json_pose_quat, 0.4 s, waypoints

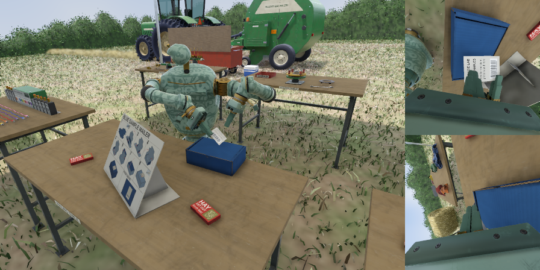R 655 247 177, 43 71 -56, -17 -55 -82, 0. L 572 320 192, 23 -41 -88, 88 -29 37, 0. Base. Camera 1615 448 623, -88 -22 -42, -22 97 -4
{"right": {"position": [0.655, 0.247, 0.177], "rotation": [0.440, -0.866, 0.178, -0.156], "gripper": 0.000}, "left": {"position": [0.572, 0.320, 0.192], "rotation": [0.244, 0.802, 0.545, -0.020], "gripper": 0.000}, "base": [0.000, 0.000, 0.000]}

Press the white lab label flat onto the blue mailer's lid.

{"right": {"position": [0.657, 0.247, 0.176], "rotation": [0.439, -0.867, 0.179, -0.156]}, "left": {"position": [0.573, 0.321, 0.191], "rotation": [0.243, 0.802, 0.545, -0.020]}}
